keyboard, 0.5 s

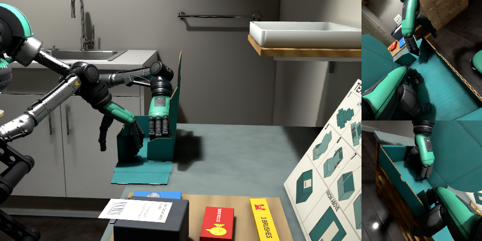R -167 402 1207, -8 100 -2, 94 8 34, 70, tips 15 4 124, 21 89 125, 4 89 125, -13 90 122, -28 91 108. L -72 428 1334, 1 100 -1, 0 1 100, 58, tips 15 -10 124, 21 -83 126, 4 -83 125, -13 -84 121, -27 -83 111. Base. Camera 1245, 0 26 97, 100 -1 0

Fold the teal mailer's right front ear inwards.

R> a17 f2 w14 L> x2
